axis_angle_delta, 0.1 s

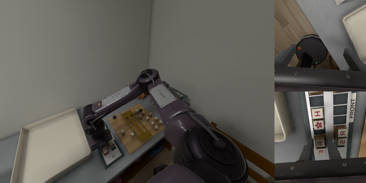R 460 -166 47, 0 0 -100, -21 -98 0, 30. L 444 267 292, 0 0 -100, 67 -75 0, 110. Base. Camera 114 -66 668, 54 -61 -58, -75 -66 0

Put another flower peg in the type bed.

right position: 0.1 -0.6 2.8; rotation: -0.01 0.04 -1.00 1.5
left position: 0.0 0.0 0.0
base: 0.0 0.0 0.0
